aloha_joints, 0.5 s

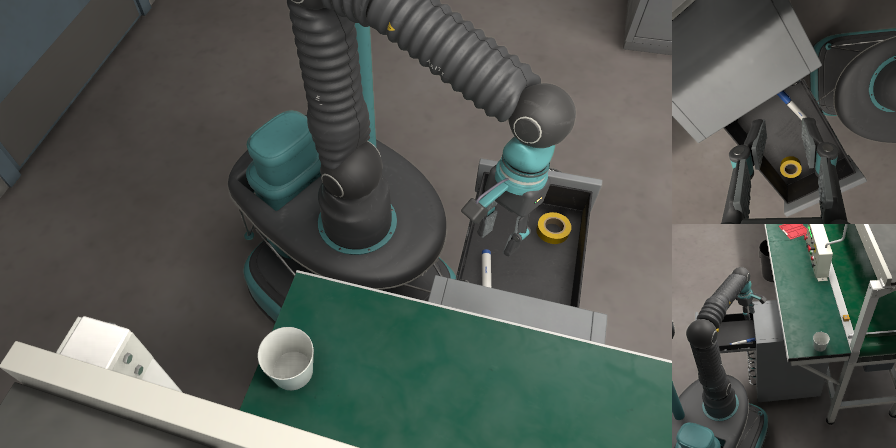R joints -3 -10 115 -9 76 -82, 408 -19 224, -1 -15 -99, -100 5 0, 38. Torso joints 155. Camera 651 -515 1014, -46 36 -81, 70 70 -9
[-0.045, -0.169, 2.003, -0.153, 1.326, -1.436, 0.39, 0.155]

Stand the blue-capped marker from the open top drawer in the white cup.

[-0.117, -0.162, 2.149, -0.186, 1.157, -1.709, 0.39, 0.155]
